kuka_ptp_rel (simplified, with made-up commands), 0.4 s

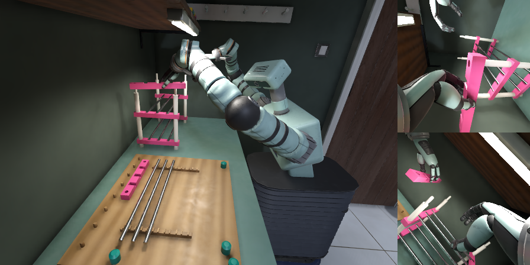R joints 139 82 -58 112 115 -104 87, 535 -171 386, 42 7 -91, 89 16 42, 43, tips 9 10 104, 18 66 105, 3 66 105. L joints 138 61 -72 79 124 -66 -16, 657 51 362, 63 -6 -78, -15 97 -19, 26, tips 14 -23 106, 19 -62 108, 2 -62 110. Torso joints 74. Base. Camera 473 824 512, 4 -90 -42, -100 -6 4

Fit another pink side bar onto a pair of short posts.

R: PTP_REL {A1 0.10, A2 -0.01, A3 -0.01, A4 0.07, A5 0.07, A6 -0.10, A7 0.12}
L: PTP_REL {A1 -0.92, A2 -16.74, A3 5.19, A4 -23.84, A5 9.22, A6 -5.96, A7 -17.88}
L: GRIP(11.1)
